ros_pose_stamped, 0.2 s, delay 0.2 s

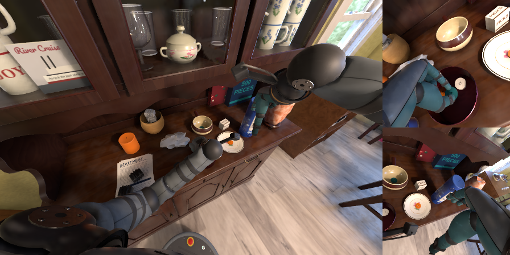R 478 -64 287, 0 0 -100, 100 0 0, 96, tips 15 -12 123, 21 106 124, 4 106 125, -13 107 122, -28 104 102. L 461 81 43, 9 -11 -99, -72 -69 1, 4, tips 15 -31 125, 16 -57 126, 7 -44 65, -10 -42 58, -21 -41 52. Camera 131 26 559, 65 23 -72, 33 -94 0
right_pose: {position: {x: 0.4780, y: -0.0641, z: 0.2870}, orientation: {x: -0.707, y: -0.708, z: 0.001, w: 0.001}}
right_gripper: {position: 0.0960}
right_thumb: {thumb_x: 0.0149, thumb_y: -0.0120, thumb_z: 0.1231}
right_index: {index_x: 0.0211, index_y: 0.1056, index_z: 0.1242}
right_middle: {middle_x: 0.0039, middle_y: 0.1063, middle_z: 0.1253}
right_ring: {ring_x: -0.0126, ring_y: 0.1067, ring_z: 0.1216}
right_little: {little_x: -0.0282, little_y: 0.1043, little_z: 0.1022}
left_pose: {position: {x: 0.4607, y: 0.0809, z: 0.0427}, orientation: {x: 0.918, y: -0.390, z: 0.063, w: 0.031}}
left_gripper: {position: 0.0043}
left_thumb: {thumb_x: 0.0149, thumb_y: -0.0310, thumb_z: 0.1247}
left_index: {index_x: 0.0163, index_y: -0.0566, index_z: 0.1260}
left_middle: {middle_x: 0.0066, middle_y: -0.0441, middle_z: 0.0650}
left_ring: {ring_x: -0.0100, ring_y: -0.0416, ring_z: 0.0583}
left_little: {little_x: -0.0212, little_y: -0.0407, little_z: 0.0524}

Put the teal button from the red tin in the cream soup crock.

right_pose: {position: {x: 0.4781, y: -0.0644, z: 0.2869}, orientation: {x: -0.707, y: -0.708, z: 0.001, w: 0.000}}
left_pose: {position: {x: 0.4780, y: 0.0855, z: 0.0850}, orientation: {x: 0.907, y: -0.415, z: 0.071, w: -0.014}}
left_gripper: {position: 0.0000}
left_thumb: {thumb_x: 0.0160, thumb_y: -0.0410, thumb_z: 0.1220}
left_index: {index_x: 0.0176, index_y: -0.0478, index_z: 0.1225}
left_middle: {middle_x: 0.0066, middle_y: -0.0440, middle_z: 0.0648}
left_ring: {ring_x: -0.0106, ring_y: -0.0421, ring_z: 0.0578}
left_little: {little_x: -0.0208, little_y: -0.0400, little_z: 0.0529}
